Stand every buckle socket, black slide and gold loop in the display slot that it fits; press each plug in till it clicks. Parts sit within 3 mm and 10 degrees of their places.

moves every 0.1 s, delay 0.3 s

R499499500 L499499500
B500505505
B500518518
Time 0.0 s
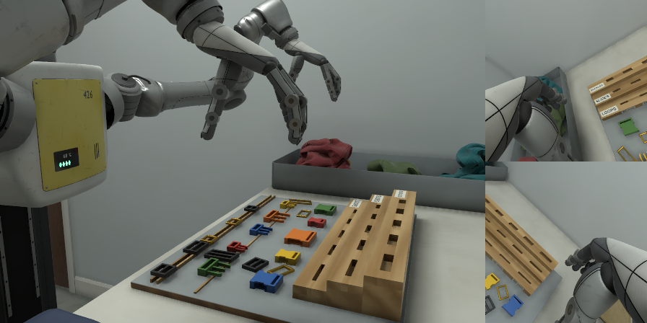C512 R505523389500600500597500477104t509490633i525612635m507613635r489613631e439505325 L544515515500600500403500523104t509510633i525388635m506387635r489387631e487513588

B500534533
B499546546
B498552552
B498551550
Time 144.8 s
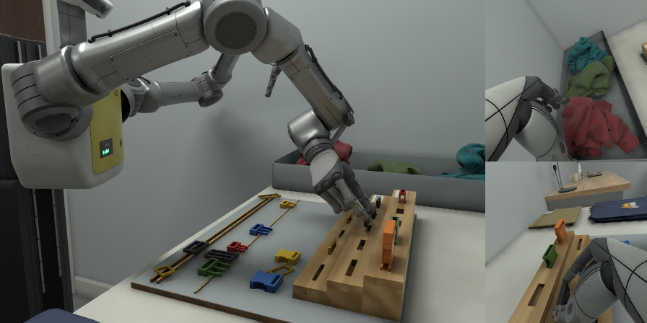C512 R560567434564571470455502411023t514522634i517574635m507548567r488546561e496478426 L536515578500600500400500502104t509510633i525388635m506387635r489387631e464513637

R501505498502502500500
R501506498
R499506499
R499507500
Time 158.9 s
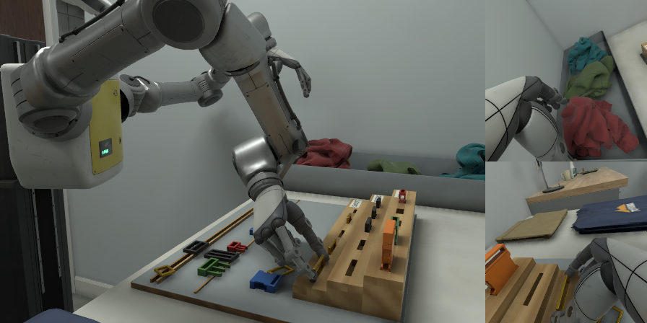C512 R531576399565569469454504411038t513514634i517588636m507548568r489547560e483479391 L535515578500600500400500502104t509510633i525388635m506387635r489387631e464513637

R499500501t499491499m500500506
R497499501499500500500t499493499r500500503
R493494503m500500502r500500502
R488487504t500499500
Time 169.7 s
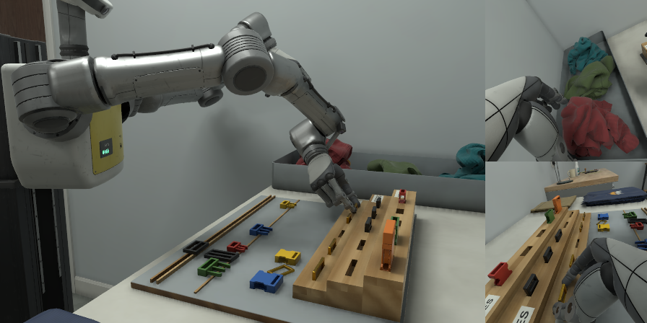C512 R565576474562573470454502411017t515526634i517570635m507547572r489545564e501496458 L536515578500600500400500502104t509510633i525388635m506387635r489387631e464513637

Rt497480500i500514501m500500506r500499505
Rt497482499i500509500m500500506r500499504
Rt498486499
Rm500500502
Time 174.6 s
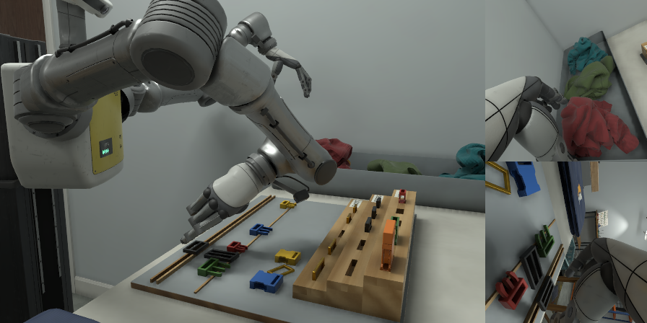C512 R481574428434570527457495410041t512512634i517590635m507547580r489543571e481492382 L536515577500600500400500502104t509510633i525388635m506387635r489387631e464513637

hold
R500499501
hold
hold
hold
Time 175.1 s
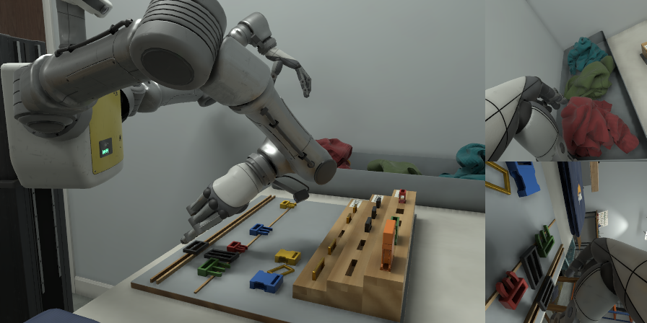C512 R481574428435571527458495410041t512512634i517590635m507547580r489543571e481492382 L536515577500600500400500502104t509510633i525388635m506387635r489387631e464513637

R499509501
R499517501501501500500
R499517500
R499512499
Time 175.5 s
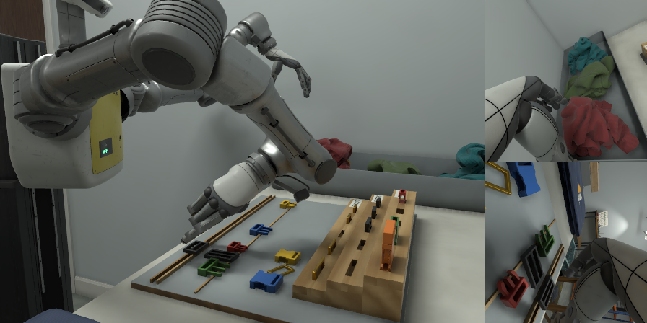C512 R481574428435571527458495410041t512512634i517590635m507547580r489543571e481492383 L536515577500600500400500502104t509510633i525388635m506387635r489387631e464513637

R499506500
hold
hold
hold
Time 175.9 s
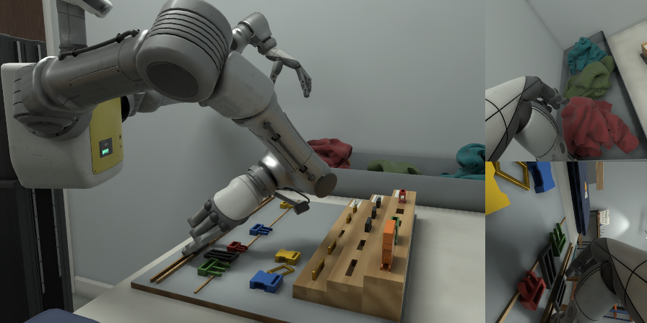C512 R481581428435570528457496410041t512512634i517590635m507547580r489543571e483496383 L536515577500600500400500502104t509510633i525388635m506387635r489387631e464513637

Rt500501500i500496500
Rt501503500i500495500
Ri500495500
Ri500495500
Ri500495500
Ri500495500
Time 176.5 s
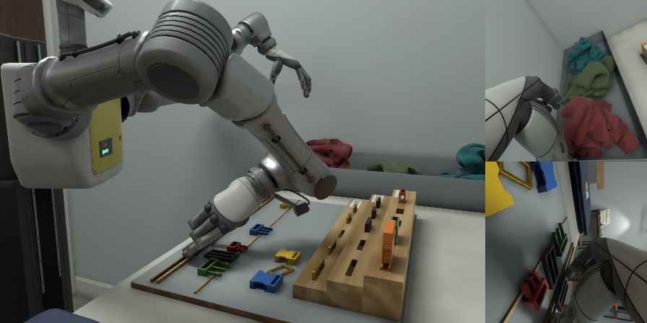C512 R482581428435571528457496410039t512512634i516587635m507547580r489543571e483497383 L536515577500600500400500502104t509510633i525388635m506387635r489387631e464513637

Rt501503500i500495500
Ri500495500
Rt501504500i500495500
Rt501504500i500495500
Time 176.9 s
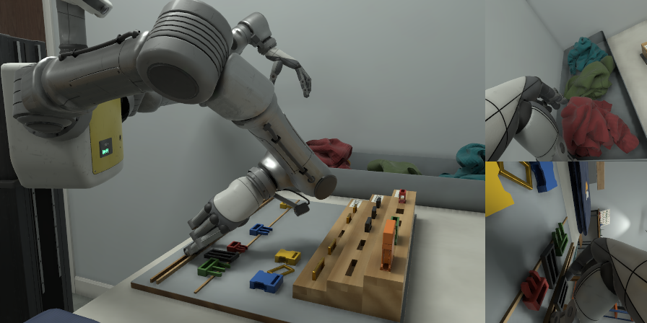C512 R482581428435571528457496410034t513514634i516581635m507547580r489543571e483497383 L536515578500600500400500502104t509510633i525388635m506387635r489387631e464513637

Rt501505500i500495500
Rt500502500i500497500
Rt500507499i501493498m500500498r500500498
Rt500507499m500500496r500500497
R499498500t501509499i501491498r500500497
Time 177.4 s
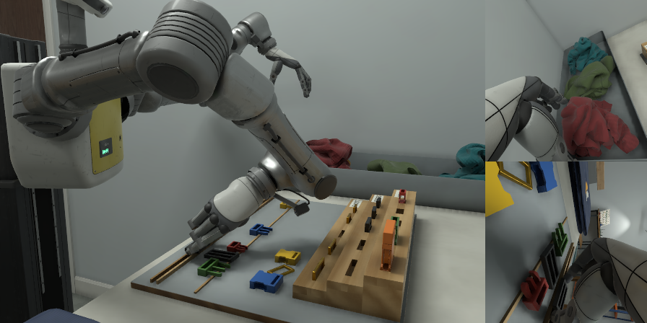C512 R482581428435571528457496410030t513516634i516576636m507547580r489543571e483497383 L536515577500600500400500502104t509510633i525388635m506387635r489387631e464513637

R499494500t501509499i501492499m500500497r500500497
R501487499t500509499m500500497r500500497
R506479498499500498500
R515470497495500491500t500508499m500500497r500501497
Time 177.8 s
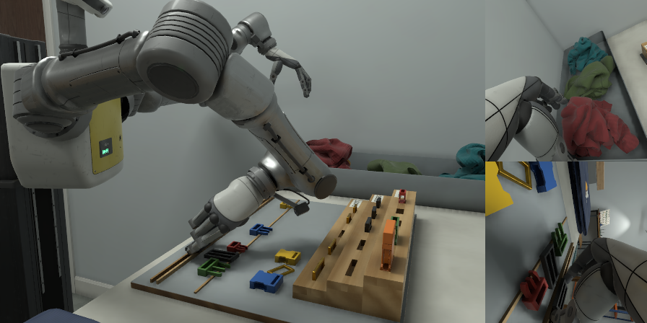C512 R481581428435571528457496410029t513516634i517575635m507547576r489543568e483497383 L536515577500600500400500502104t509510633i525388635m506387635r489387631e464513637

R525463495490500480500e491463504
R535463494487500472500t500508499m500500497r500501498e491459508
R542468492486500470500e494466511
R548475490486500471500t500508499m500501498r500501498e499474514
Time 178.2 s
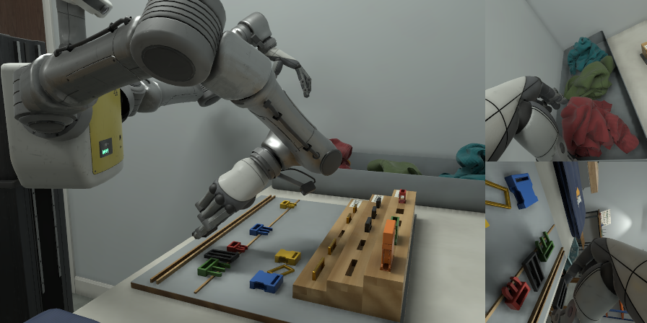C512 R487571427442577525456496410029t513517634i517575636m507547573r489544564e481491383 L536515577500600500400500502104t509510633i525388635m506387635r489387631e464513637

R551481490486500472500e503480517
R552487490486500473500e506485518
R553492489486499472500e508490519
R553497489486499471500e511494520
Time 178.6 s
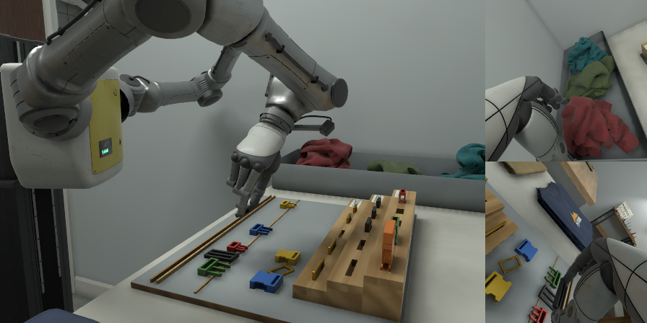C512 R507560423480598508455498411029t513517634i517575636m507548570r489545562e477476386 L535515578500600500400500502104t509510633i525388635m506387635r489387631e464513637

R552503490486500470500
R548511490485500468500
R542520491484499466500
R531525494486499470500
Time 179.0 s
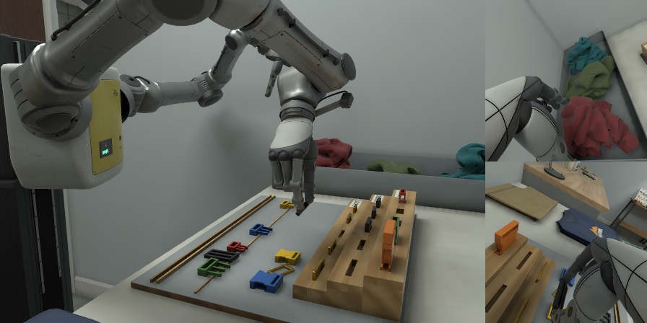C512 R531557419520597489454499411029t513517634i517575636m507548570r489545562e480471393 L536515578500600500400500502104t509510633i525388635m506387635r489387631e464513637

R518526497490499478500
R507521498494500487500
R501511499
hold
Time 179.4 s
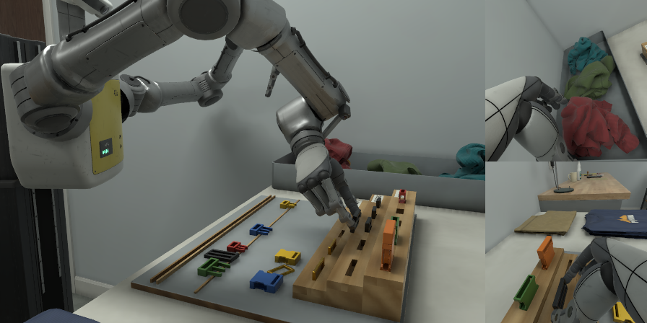C512 R549564415558576472455502411029t513517634i517575636m507548570r489545562e487474402 L536515578500600500400500502104t509510633i525388635m506387635r489387631e464513637

hold
hold
hold
R499500499
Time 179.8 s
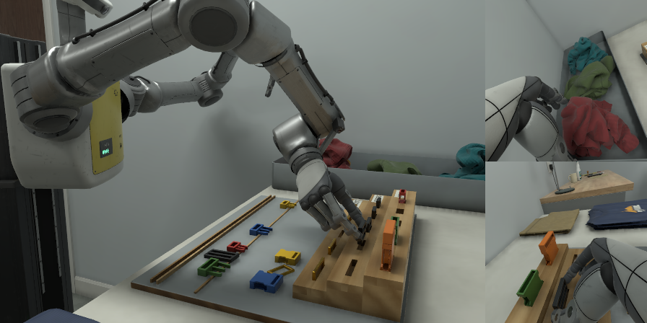C512 R551568415564571470455502411029t513517634i517575636m507548570r489545562e490478406 L535515578500600500400500502104t509510633i525388635m506387635r489387631e464513637

R499500498
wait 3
R498501499501500501500
R498502498502500501500
R499504498502500501500
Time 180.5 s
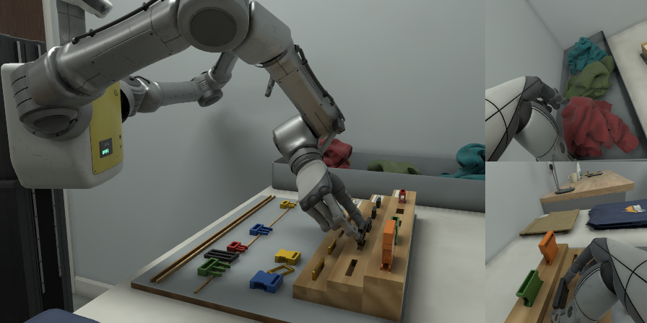C512 R551568415564571470455502411029t513517634i517575636m507548570r489545562e490479405 L536515578500600500400500502104t509510633i525388635m506387635r489387631e464513637

R499505498
R499506499
R499506499
R499504500
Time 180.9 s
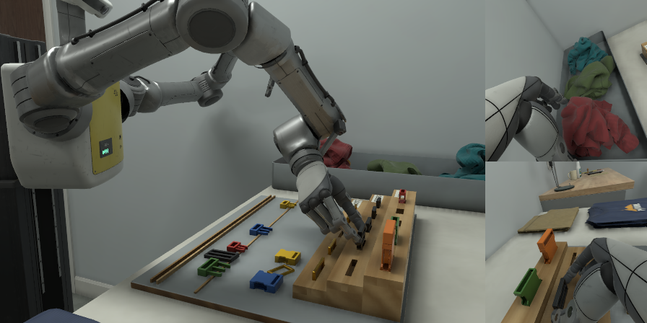C512 R551570415563572471455504411029t513517634i517575636m507548570r489545562e490479404 L535515578500600500400500502104t509510633i525388635m506387635r489387631e464513637

hold
hold
hold
R499500499t500504500i500496499
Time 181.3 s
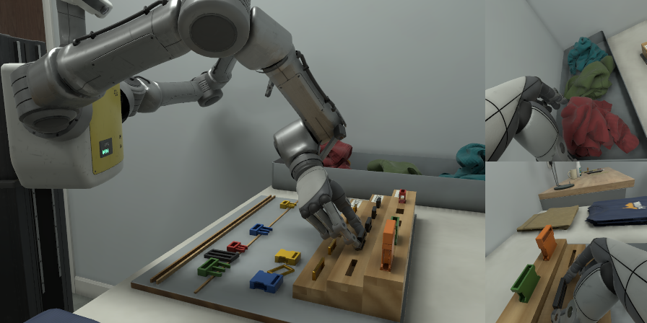C512 R551572415563572471455504411029t513517634i517576636m507548570r489545562e491481405 L535515578500600500400500502104t509510633i525388635m506387635r489387631e464513637

Rt500499500i500499500
Ri500501500
Rt500499500
Rt500499500i500501500
Rt500498500i500501500
Rt499494500i500506500m500500501
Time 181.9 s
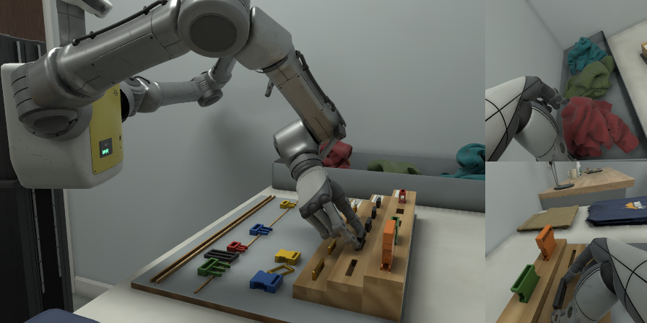C512 R551572414563572471455504411031t513516634i517577636m507548570r489545562e491481405 L535515578500600500400500502104t509510633i525388635m506387635r489387631e464513637

Rt498490500i500514499m500499505r500499505
Rt498485500i500519499m500500506r500499506
Rt498485499i500515499m500500506r500499506
Rt498487499i500505500m500500505r500499505
Rt499491499i500498500m500499504
R499500500
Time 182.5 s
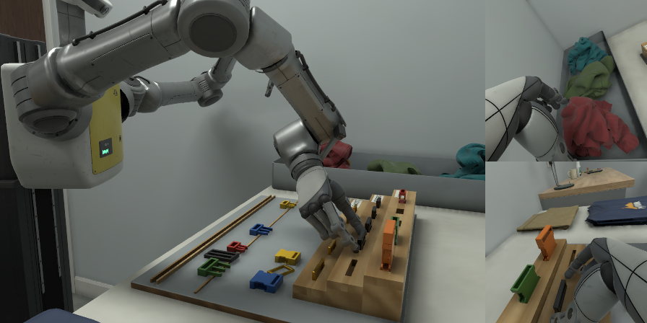C512 R551572414563572471455504411043t512510634i517590635m507547574r489544566e491481405 L535515578500600500400500502104t509510633i525388635m506387635r489387631e464513637

R498499500r500500501
R495496502t500497500m500500501
R491491504t500500501r500500501
R488482504t501506501
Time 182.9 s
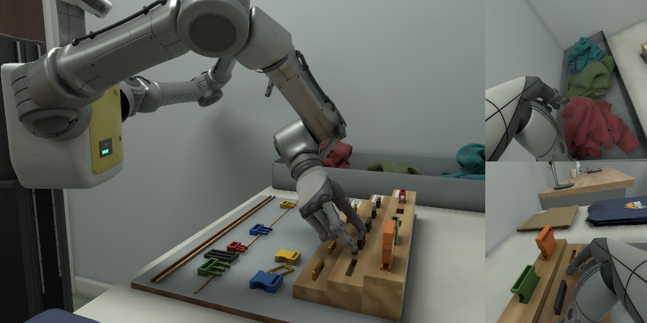C512 R551572414563572471455504411055t510500633i517594635m507547579r489543570e491481404 L536515577500600500400500502104t509510633i525388635m506387635r489387631e464513637

R486473502t501508501
R481470502504508501500t501508500
R473475504511521503500t501505500e490488491
R466483505516530504500t501504500e491496488
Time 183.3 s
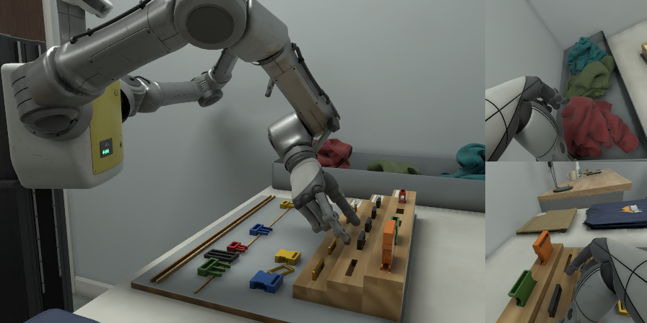C512 R548568416563572471455504411056t510499634i517594635m507547580r489543571e489478404 L536515578500600500400500502104t509510633i525388635m506387635r489387631e464513637

R461490505518533504500e490502482
R457497505518533505500
R455502505518533505500
R454507505517532505500
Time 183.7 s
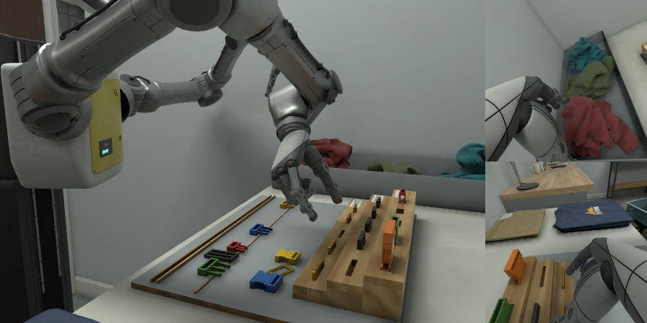C512 R534558417550580466430514430047t512507634i517594635m507547580r489543571e484472399 L536515578500600500400500502104t509510633i525388635m506387635r489387631e464513637

R454510504517532505500
R455514504518532505500
R457518504518532505500e474517464
R462521502519533505500e471520464
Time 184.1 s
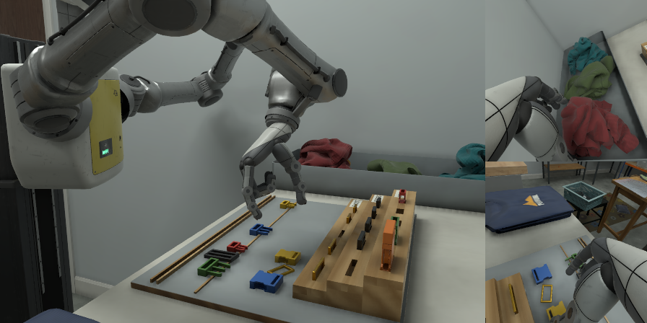C512 R515559420529590469406521473046t512508634i517594635m507547580r489543571e478475388 L536515578500600500400500502104t509510633i525388635m506387635r489387631e464513637

R467524501519535505500e467522463
R475524500517531504500
R485521499513524503500
R493515499509515502500
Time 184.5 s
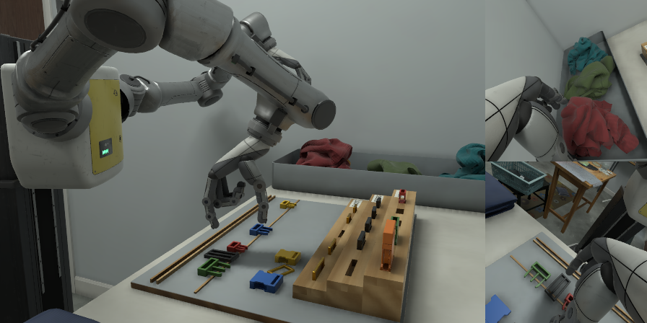C512 R498567422511598484404515524046t512508634i517594635m507547580r489543571e467481372 L536515578500600500400500502104t509510633i525388635m506387635r489387631e464513637

R497507500
hold
hold
hold
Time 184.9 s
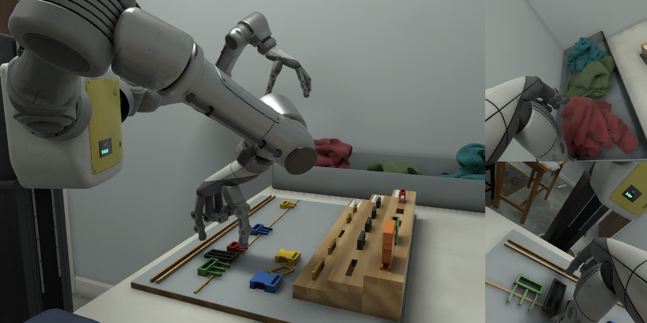C512 R492575422504600497415505553046t512508634i517594635m507547580r489543571e457489362 L535515577500600500400500502104t509510633i525388635m506387635r489387631e464513637

R499500500
hold
R499500501
hold
hold
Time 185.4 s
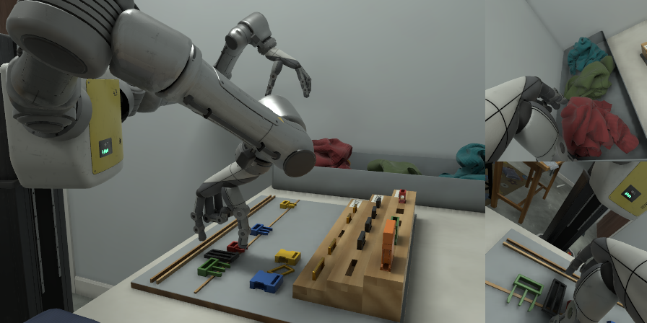C512 R492575422504600498415505553046t512508634i517594635m507547580r489543571e457489362 L536515577500600500400500502104t509510633i525388635m506387635r489387631e464513637

hold
R499507501
R499514501
R500515501
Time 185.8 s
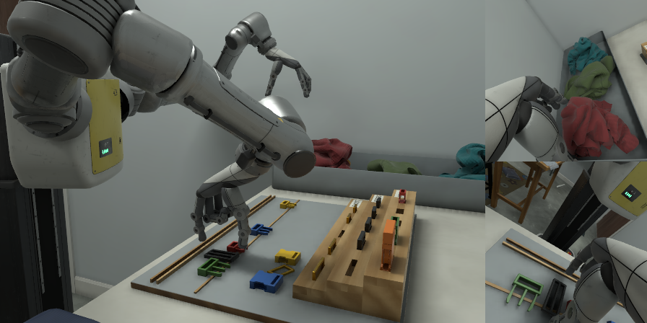C512 R492575422504600498415505553046t512508634i517594635m507547580r489543571e457489362 L536515577500600500400500502104t509510633i525388635m506387635r489387631e464513637

R500511500
R499505500
Ri499501501
Ri499503501
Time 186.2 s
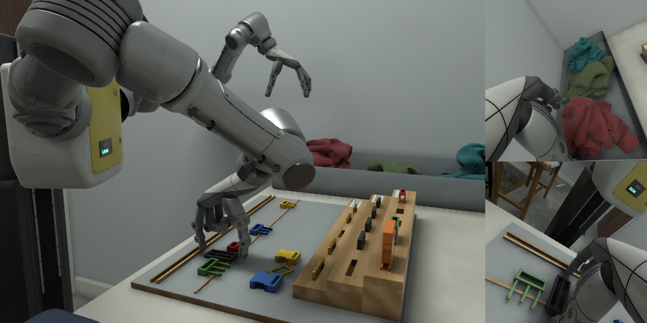C512 R492581423504600498415504553046t512508634i517593635m507547580r489543571e459491362 L536515577500600500400500502104t509510633i525388635m506387635r489387631e464513637

R499500500500500500500
Ri500499500
Rt501503500i500497500
hold
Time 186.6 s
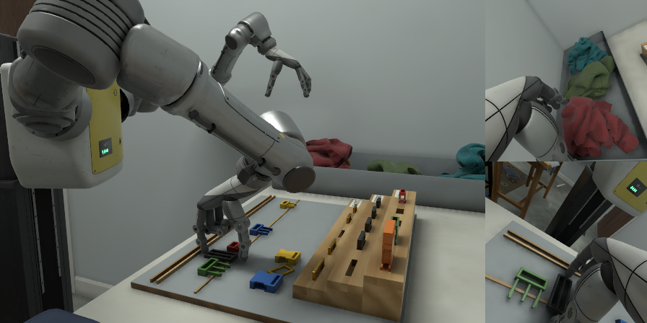C512 R492581422504600498415504553044t512508634i516590636m507547580r489543571e459492362 L535515577500600500400500502104t509510633i525388635m506387635r489387631e464513637

Ri500496500
Rt501503500
hold
Rt500503500
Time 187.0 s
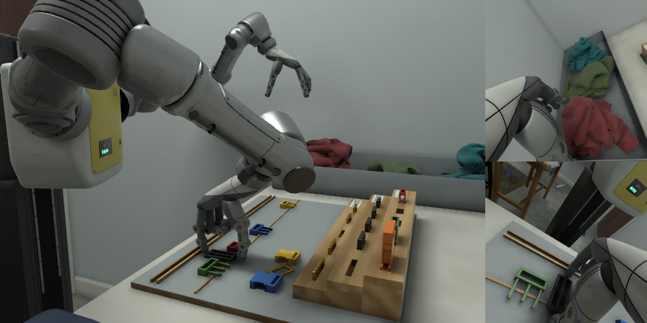C512 R492581423503600498415504553041t512511634i516590636m507547580r489543571e459492362 L535515577500600500400500502104t509510633i525388635m506387635r489387631e464513637

Rt500503500i500496499
hold
Ri500495500
R499500500t499499500i500498500
Rt500504500i501493500m500500498r500500498
R499499500t500505500m500500496r500500497
R498492500t500506500i501493500r500500497
R496485501500497500500t500506500i500493500m500500497r500500497
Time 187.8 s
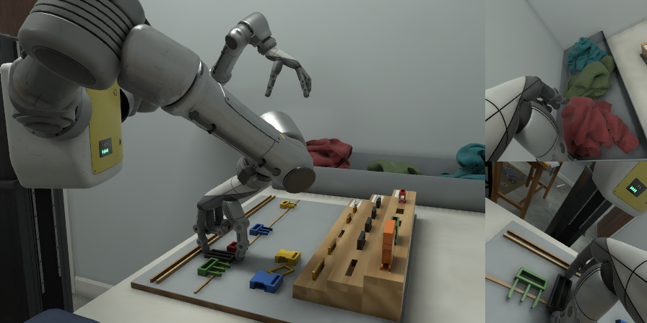C512 R492581423503600498415504553037t513514634i516587635m507547580r489543571e459492362 L535515577500600500400500502104t509510633i525388635m506387635r489387631e464513637

R490481504501486501500t500507499m500500497r500500497
R486482507501474502500t500507499m500500497r500500497
R483488509500467502500t500507499m500500497r500500497e519493515
R482495510500466503500t500507499m500500497r500501497e522494517
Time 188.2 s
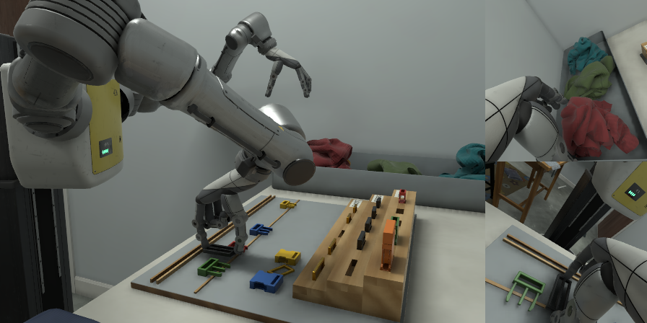C512 R491577423503600498413504550036t513514634i516585636m507547576r489543568e458491362 L536515577500600500400500502104t509510633i525388635m506387635r489387631e464513637

R482505509499467503500e525499519
R484512508499470503500t500507500i501493499m500501497r500501498e526505519
R489515505500481502500e518507512
R494513502500493501500t500507500r500501499e510507506
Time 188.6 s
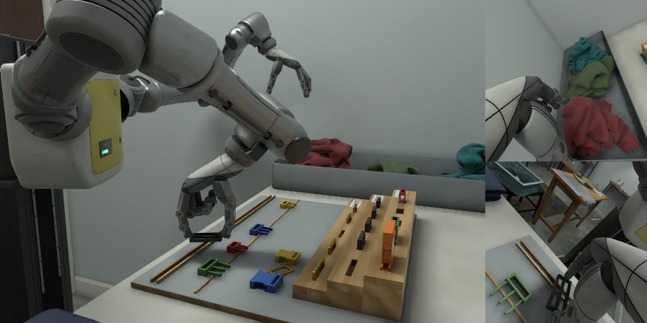C512 R484574426501600500400501506035t513515634i516586636m507547572r489544564e464488367 L536515577500600500400500502104t509510633i525388635m506387635r489387631e464513637

R497508500e505504503
hold
hold
hold
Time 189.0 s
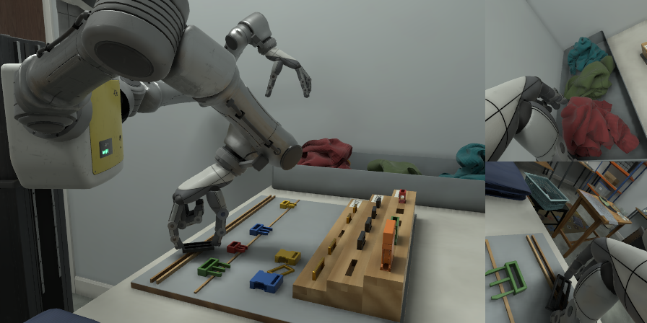C512 R480580428499600499402499482036t513515634i517585635m507548569r489545562e471490372 L536515577500600500400500502104t509510633i525388635m506387635r489387631e464513637

R499500500
Rt500504500i500497500
Rt500501500i500499500
R499499500t500499500i500501500
hold
Rt500499500i500501500
Rt500499500i500501500
Rt499495500i500505500m500500501
Rt499492500i500509500m500499505r500499504
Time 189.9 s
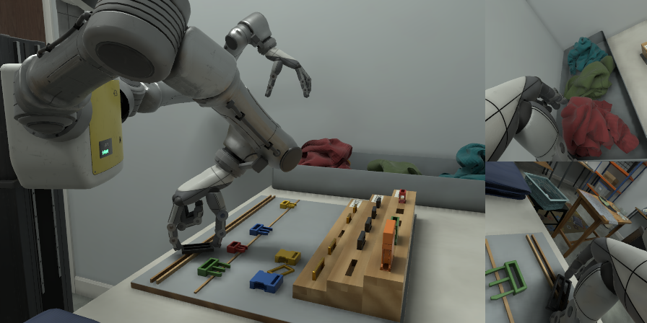C512 R480580428499600499402498483039t512513634i516587635m507548569r489545562e471490372 L536515577500600500400500502104t509510633i525388635m506387635r489387631e464513637

Rt499494500m500500506r500499506
Rm500500507r500498507
Ri500501500m500500506r500499505
R499498500r500499503
R499493499502500500500r500500502
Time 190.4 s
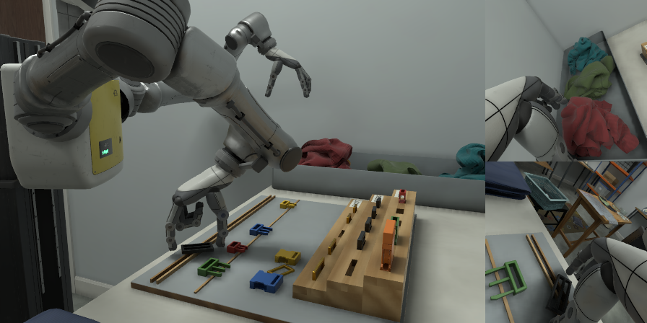C512 R480580428499600499402498483049t511506634i516595636m507548575r489544567e471490372 L536515577500600500400500502104t509510633i525388635m506387635r489387631e464513637

R499485497505500501500
R500483493514500503500m500500501
R501490491527499505500
R501499489536500507500
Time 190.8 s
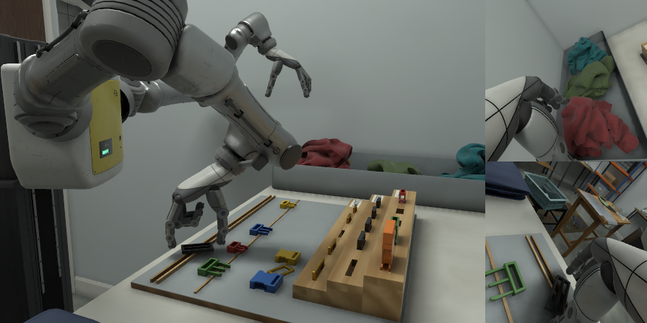C512 R480578428498600501401499483050t511506634i516596636m507547579r489543571e470490372 L536515578500600500400500502104t509510633i525388635m506387635r489387631e464513637

R501504489539500508500
R501506491535500507500
R500506494527500506500e492518492
R499504498517501504500e498511497
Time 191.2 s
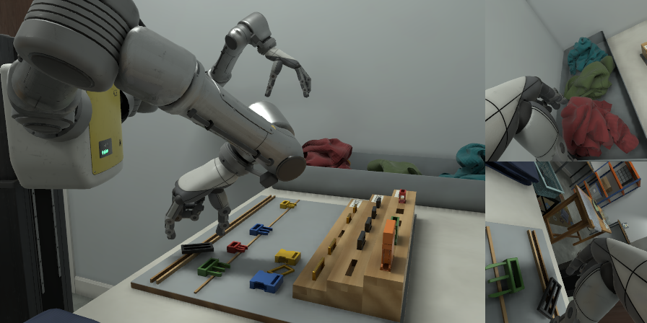C512 R480574426489591540402497481050t511506634i516596636m507547580r489543571e458493362 L535515577500600500400500502104t509510633i525388635m506387635r489387631e464513637

R499502500508501501500
hold
R499499500
hold
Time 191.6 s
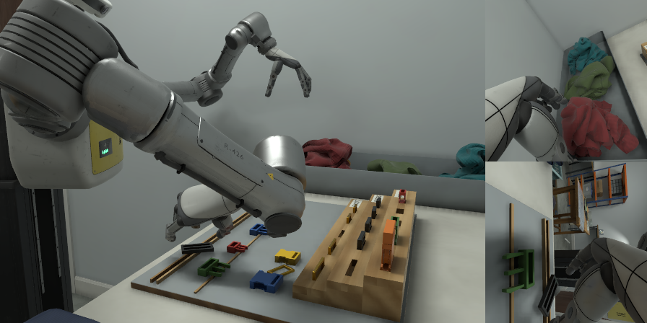C512 R480576425483571568402495480050t511506634i516596636m507547580r489543571e452500357 L536515577500600500400500502104t509510633i525388635m506387635r489387631e464513637

hold
R500508500499499500500
R501515500
R501516500
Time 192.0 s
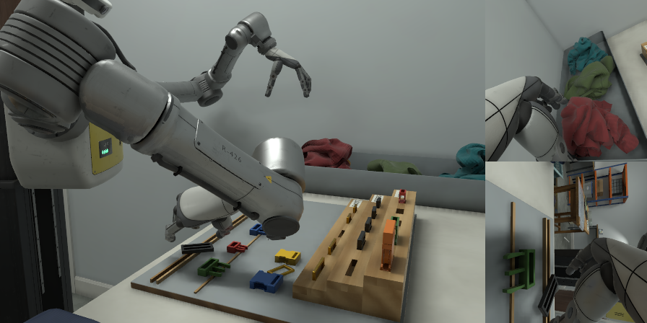C512 R480576425483570569402495481050t511506634i516596636m507547580r489543571e452501356 L536515577500600500400500502104t509510633i525388635m506387635r489387631e464513637

R500512501
hold
R499501500
hold
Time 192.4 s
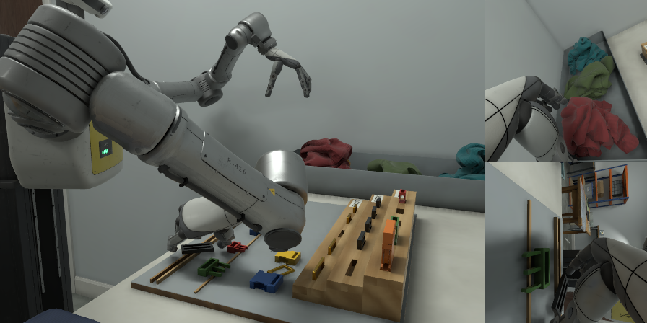C512 R481581425482571568402495480050t511506634i516596636m507547580r489543571e454503357 L536515577500600500400500502104t509510633i525388635m506387635r489387631e464513637

hold
R499499500
hold
hold
R499498500
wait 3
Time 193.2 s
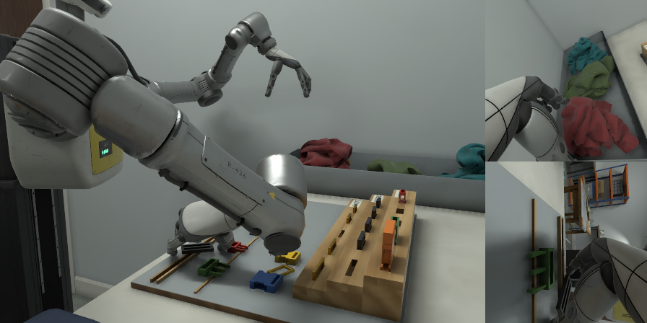C512 R481582425482571568402495480050t511506634i516596636m507547580r489543571e455504357 L536515577500600500400500502104t509510633i525388635m506387635r489387631e464513637

Rt500501500i500497500
Rt501503500i500495500
hold
Ri500495500
Rt501503500i500495500
Ri500495500
Ri500495500
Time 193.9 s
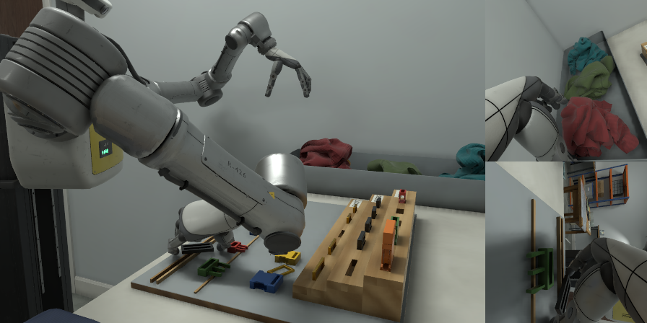C512 R481582425482571568402495480045t512508634i516591636m507547580r489543571e454504357 L536515577500600500400500502104t509510633i525388635m506387635r489387631e464513637

Rt501502500i500495500
Ri500495500
Rt500497500i500499500
Rt500502500i500496500m500500499
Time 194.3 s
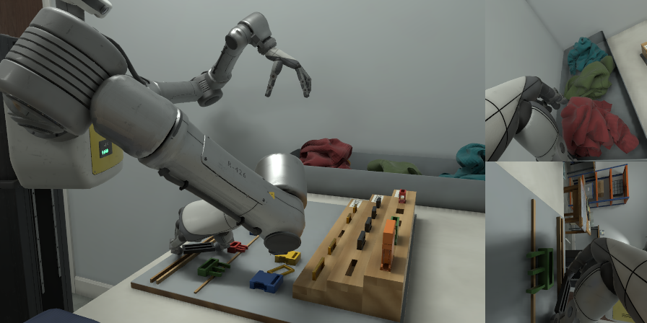C512 R481582425482571568402495480040t512511634i516585636m507547580r489543571e454504357 L536515577500600500400500502104t509510633i525388635m506387635r489387631e464513637

Rt500508500i500492499m500500497r500500497
Rt500511499i501489498m500500496
Rt500511499r500500497
R501491499500499499500t500512499i501488498m500500497r500500497
R504478498t500512499m500500497r500500497
R511467495494496495500t500512499m500500497r500500497
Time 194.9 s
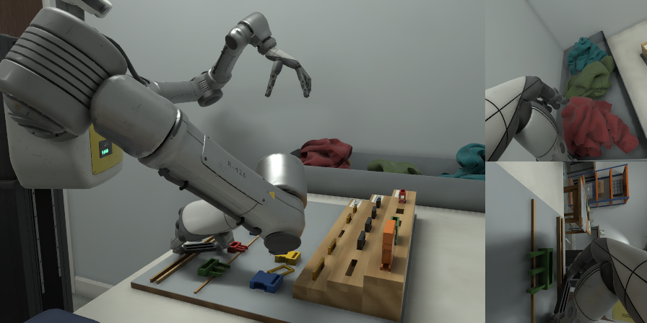C512 R481582425482571568402495480038t512511634i516582635m507547578r489543569e454504357 L536515577500600500400500502104t509510633i525388635m506387635r489387631e464513637

R519463491484491488500t500512499m500500497r500501497
R527465488478488483500t500512499m500500497r500501497e512468514
R533469486477487481500t500512499m500500497r500501497
R537473483477487482500t500512499m500500497
